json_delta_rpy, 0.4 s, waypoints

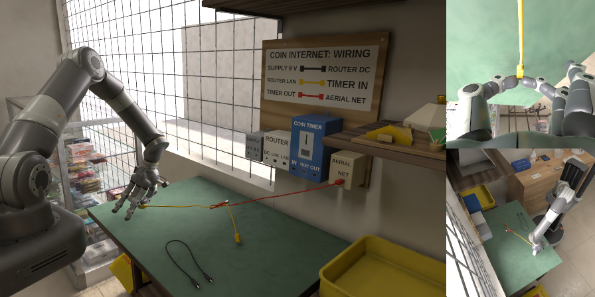R 566 242 818, -17 23 -96, -98 -14 14, 4, tips 0 -16 157, 30 95 177, 0 11 160, -30 103 174. Camera -171 -692 1384, 79 55 -27, 58 -82 0

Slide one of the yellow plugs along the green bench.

{"arm": {"position": {"x": 2.0, "y": 11.3, "z": 0.0}, "grip": 0.00, "thumb": {"thumb_x": 0.0, "thumb_y": 17.6, "thumb_z": -12.6}, "index": {"index_x": 0.0, "index_y": -0.1, "index_z": 0.1}, "middle": {"middle_x": 0.0, "middle_y": -26.2, "middle_z": -18.4}, "ring": {"ring_x": 0.0, "ring_y": 5.8, "ring_z": -4.4}}}
